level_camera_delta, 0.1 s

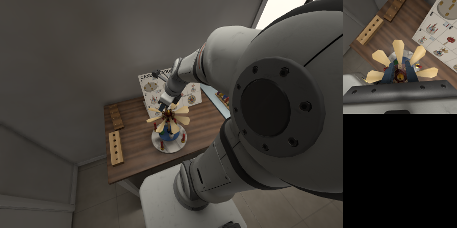R -40 446 409, -36 92 14, 40 1 92, 27. Base. Camera 728, 0 78 63, 100 0 0

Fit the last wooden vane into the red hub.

R517504491500500500500 B500500500
